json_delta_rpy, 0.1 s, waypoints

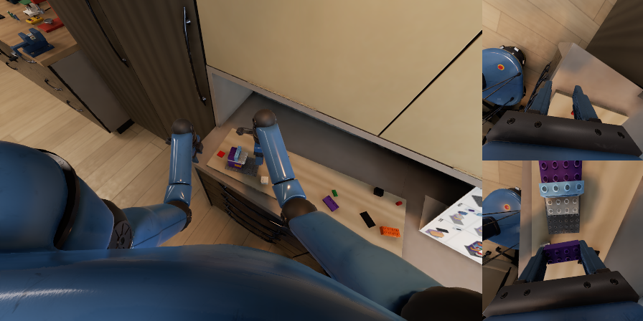R 546 41 892, 0 -1 -100, 100 9 0, 62. L 517 332 823, 8 -2 -100, 100 0 8, 41. Base. Camera 96 16 1596, 50 12 -86, 23 -97 0

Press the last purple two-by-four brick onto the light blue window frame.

{"right": {"position": {"x": 8.1, "y": 98.9, "z": 17.9}, "rotation": {"roll": 0.4, "pitch": -0.3, "yaw": -5.7}, "grip": 0.55}, "left": {"position": {"x": -0.2, "y": -0.5, "z": -0.2}, "rotation": {"roll": 0.0, "pitch": -0.2, "yaw": 0.5}}, "base": {"forward": -0.1, "left": 0.6, "turn_left": 0.0}}
